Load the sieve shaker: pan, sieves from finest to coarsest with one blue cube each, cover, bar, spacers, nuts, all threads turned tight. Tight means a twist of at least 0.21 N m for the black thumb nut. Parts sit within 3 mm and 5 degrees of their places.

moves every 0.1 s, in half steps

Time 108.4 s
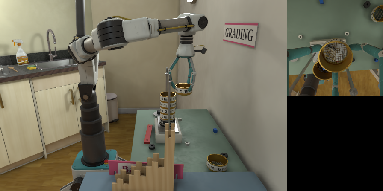C519 R547574493499600499443499418073t500459699i538522699m462522699e474510446

R398490564501488498500
R408502553500490500500e466504478
R433512537500492500500
R457514525
R479510513i472486493
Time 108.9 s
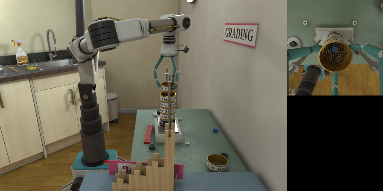C519 R532575502501600499448500415073t500459699i538522699m462522699e467510442

R491504506
hold
R497496503
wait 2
R499502502500498502500
R499506504499498502500
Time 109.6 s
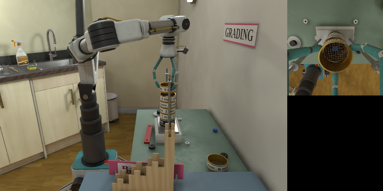C519 R531576502500600500448500415073t500459699i537522699m462522699e467511442

R499510504
R499512504
R499514502
R496514501
R498512500t500517497m528486493
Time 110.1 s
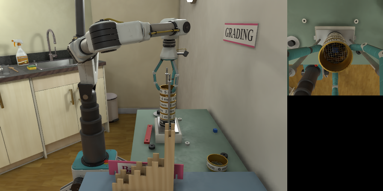C519 R531580502499600499448499414073t500459699i537522699m462522699e468511442

R497508503t500513498i479489496m521490496
R499504502t500504499i493496499m507496499
Rt500499500i501500500m499500500
R499498502t500499500i501501500m499501500
Rt500499500i501501500m499501500
Rt500498500i501501500m499501500
Rt500494500i504502500m496502500
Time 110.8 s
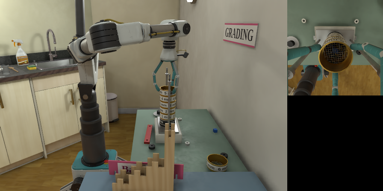C519 R532581502499600499448499414079t500455699i540524699m460524699e468512442

hold
Rt500496501i502501500m498501500
hold
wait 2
R497486503
R497472503
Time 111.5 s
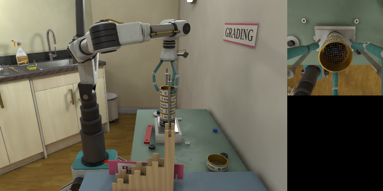C519 R531580502499600499448499414087t500450700i543525699m457525699e468512442

R498452500500498500500
R497438497498494500500t500503500i498498500m502498500
R495436487498482499500t500508500i493495500m507496500
R489442480498468499500t500512500i490494500m510494500
R481456480498458499500t500512500i490494500m510494500e474494488
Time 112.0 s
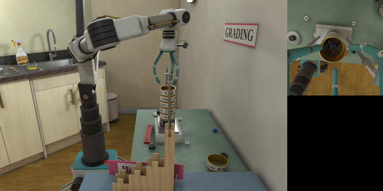C519 R531569500500600498459498409068t500460700i535520699m465520699e467509442

R472468486498454499500t500512500i490494500m510494500
R460486497496452499500t500512500i490494500m510494500
R448502505496452499500t500512500i490494500m510494500
R431524503494452499500t500506500i496498500m509495500
R418542493492454500500t500504500i496498500m504498500
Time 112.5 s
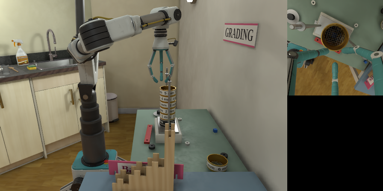C519 R521569498502600495493496400036t500477700i522513699m480512699e461510438

R416562469492456502500t500504499i496498499m503499499
R421576447492460502500t500510497i488493497m510495497
R436586425493464504500t500501500i500499500m501500500
R450588413491468504500t500496501i502501501
R464588404491470504500
